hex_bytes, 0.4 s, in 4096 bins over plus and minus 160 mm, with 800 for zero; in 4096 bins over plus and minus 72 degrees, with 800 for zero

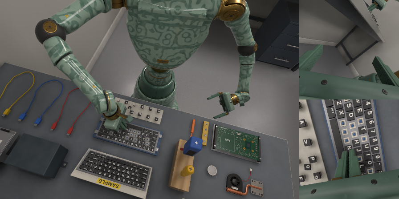R -67 770 288, 29 95 -9, -27 -1 -96, 4. L 435 911 471, -92 9 -39, -38 -51 77, 110. Base. Camera 1658, 6 87 49, 100 -7 0

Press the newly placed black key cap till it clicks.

7EF807848800800800FFB800800800800800800000800800800
